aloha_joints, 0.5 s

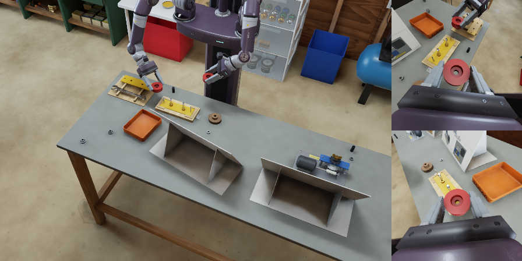R joints 15 36 40 82 -94 -53 -154, 515 -131 119, 38 72 -58, 89 -46 1, 58. L joints 17 -5 70 90 -105 -53 -149, 402 112 180, 30 -72 -63, -93 -37 -1, 59. Torso joints 782. Base. Camera 1754 643 1452, -60 -26 -76, -41 91 1
[0.298, -0.081, 1.218, 1.563, -1.829, -0.930, -2.593, 0.62, 0.265, 0.635, 0.699, 1.433, -1.634, -0.922, -2.685, 0.62, 0.782, 0.000, 0.000, 0.000]

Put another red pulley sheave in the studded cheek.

[0.299, -0.086, 1.219, 1.568, -1.830, -0.931, -2.595, 0.52, 0.266, 0.631, 0.701, 1.437, -1.634, -0.923, -2.687, 0.51, 0.782, -0.001, -0.001, 0.000]
